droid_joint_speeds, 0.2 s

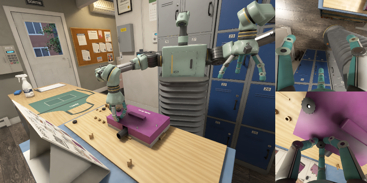R joints 70 60 -65 107 -141 125 115, 459 -347 91, 0 0 -100, 42 91 0, 19, tips 0 -17 147, 15 6 146, -15 11 146. L joints 127 52 -97 127 -97 115 -41, 343 224 287, 0 0 -100, 21 -98 0, 142, tips 0 82 147, 71 -41 147, -71 -41 147. Torso joints 368. Base. Camera 1006 -72 445, -91 -25 -34, -24 97 -7

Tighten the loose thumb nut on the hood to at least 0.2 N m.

[-0.02, -0.01, 0.03, -0.01, -0.02, 0.04, 0.17, 0.97, 0.000, 0.000, 0.000, 0.000, 0.000, 0.000, 0.000, 0.000, 0.000, 0.00, 0.00, 0.00, 0.00, 0.00, 0.00, 0.00, 0.00, 0.000, 0.000, 0.000, 0.000, 0.000, 0.000, 0.000, 0.000, 0.000, 0.000, 0.000, 0.000, 0.00]
